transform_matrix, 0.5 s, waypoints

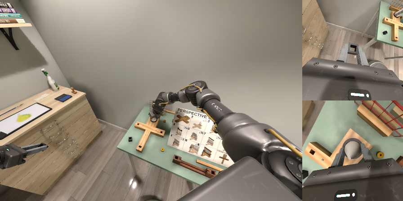R 671 -287 835, 34 3 -94, 9 -100 0, 48. L 564 378 1027, 54 -48 -70, -66 -75 0, 26. Base. Head -23 39. Camera 129 -33 1522, 71 -30 -63, -39 -92 0
right matrix: 0.937 0.093 0.338 0.671 0.088 -0.996 0.031 -0.287 0.339 0.000 -0.941 0.835; gripper: 0.048
left matrix: 0.521 -0.664 0.536 0.564 -0.462 -0.747 -0.478 0.378 0.718 0.002 -0.696 1.027; gripper: 0.026
base: 0.000 0.000 0.000
head: -0.398 0.683

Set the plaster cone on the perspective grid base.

right matrix: 0.937 0.094 0.336 0.671 0.089 -0.996 0.030 -0.287 0.338 0.002 -0.941 0.833; gripper: 0.065
left gripper: 0.001
